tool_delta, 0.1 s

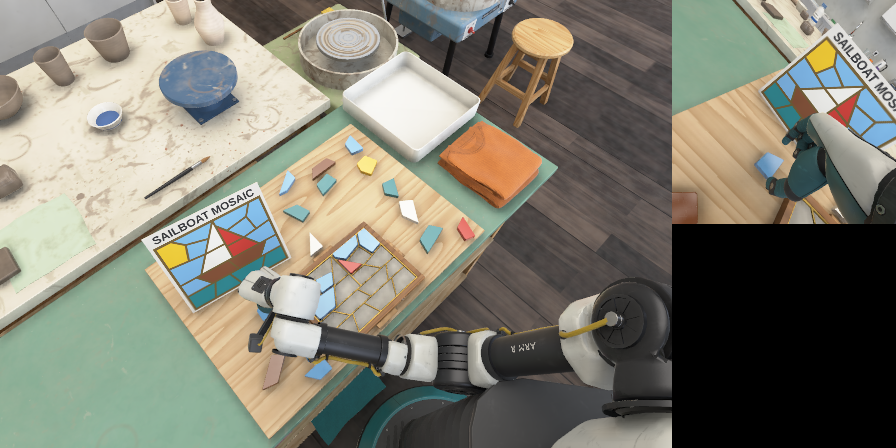R -175 860 278, -2 100 2, -84 -2 54, 35, tips 16 12 125, 15 81 126, 6 44 74, -10 40 66, -21 39 59. Base. Camera 924, -1 87 49, 100 1 0

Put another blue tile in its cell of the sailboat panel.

R500500515500500500493t499505500i499495500m500500500r500500500l500500500 B500500500
